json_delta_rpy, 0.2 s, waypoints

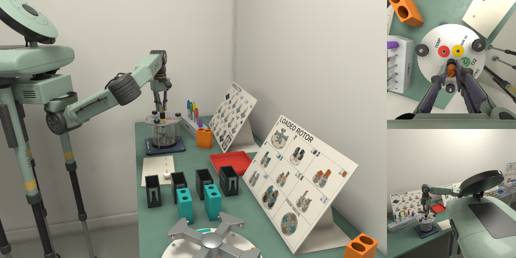R 572 284 208, 0 0 -100, -65 -76 0, 19. Base. Camera 985 -1035 624, -18 91 -36, 98 18 -3

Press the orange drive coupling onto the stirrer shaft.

{"arm": {"position": {"x": 0.1, "y": -0.5, "z": 1.4}, "rotation": {"roll": -0.2, "pitch": -0.1, "yaw": 0.0}, "grip": 0.23}, "base": {"forward": 0.1, "left": -0.1, "turn_left": 0.0}}
